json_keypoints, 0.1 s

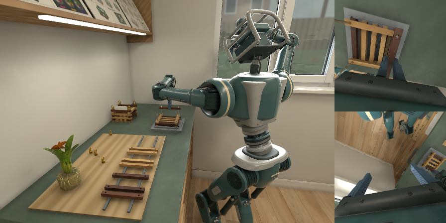R 302 -183 457, 0 0 -100, 0 100 0, 110. L 566 172 119, -2 1 -100, 78 -62 -2, 15. Base. Camera -574 776 550, 84 -43 -34, -46 -89 -2
{"right": {"points": [301.6, -182.7, 577.5, 301.7, -247.7, 457.5, 301.6, -117.7, 457.4]}, "left": {"points": [568.7, 171.1, 238.8, 580.2, 161.1, 118.5, 552.7, 182.7, 119.1]}, "base": [0.0, 0.0, 0.000]}

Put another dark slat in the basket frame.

{"right": {"points": [301.7, -182.6, 577.5, 301.7, -247.6, 457.5, 301.7, -117.6, 457.4]}, "left": {"points": [565.7, 170.3, 209.8, 573.6, 164.8, 89.8, 557.9, 177.2, 89.8]}, "base": [-0.1, 0.0, 0.000]}
